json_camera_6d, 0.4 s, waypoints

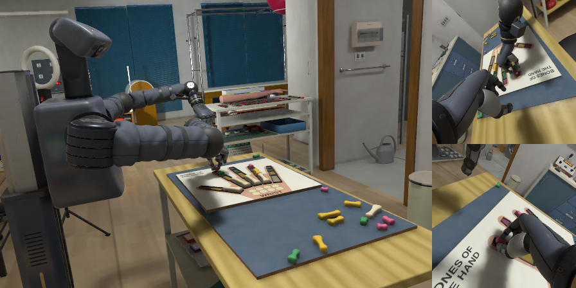R 2 93 1424, -1 92 40, 87 -18 45, 4, tips 15 32 125, 16 59 125, 6 44 66, -10 42 59, -22 41 54. L -55 -43 1531, 8 97 23, -56 -15 82, 20, tips 15 -23 125, 15 -71 126, 7 -44 74, -10 -41 66, -21 -39 60. Base. Camera 463, -8 -97 -23
{"right": {"position": [0.002, 0.093, 1.424], "rotation": [-0.489, -0.352, 0.798, 0.872, -0.181, 0.454], "gripper": 0.004, "thumb": [0.015, 0.032, 0.125], "index": [0.016, 0.059, 0.125], "middle": [0.006, 0.044, 0.066], "ring": [-0.010, 0.042, 0.059], "little": [-0.022, 0.041, 0.054]}, "left": {"position": [-0.055, -0.043, 1.531], "rotation": [-0.827, 0.192, -0.528, -0.556, -0.147, 0.818], "gripper": 0.020, "thumb": [0.015, -0.023, 0.125], "index": [0.015, -0.071, 0.126], "middle": [0.007, -0.044, 0.074], "ring": [-0.010, -0.041, 0.066], "little": [-0.021, -0.039, 0.060]}, "base": [0.000, 0.000, 0.000]}

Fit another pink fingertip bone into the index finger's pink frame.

{"right": {"position": [0.002, 0.103, 1.426], "rotation": [-0.488, -0.352, 0.799, 0.873, -0.181, 0.454], "gripper": 0.001, "thumb": [0.016, 0.037, 0.123], "index": [0.017, 0.053, 0.124], "middle": [0.006, 0.044, 0.066], "ring": [-0.010, 0.042, 0.058], "little": [-0.021, 0.041, 0.053]}, "left": {"position": [-0.055, -0.043, 1.531], "rotation": [-0.827, 0.192, -0.528, -0.556, -0.147, 0.818], "gripper": 0.020, "thumb": [0.015, -0.022, 0.125], "index": [0.014, -0.072, 0.126], "middle": [0.007, -0.043, 0.073], "ring": [-0.010, -0.040, 0.065], "little": [-0.021, -0.039, 0.060]}, "base": [0.000, 0.000, 0.000]}
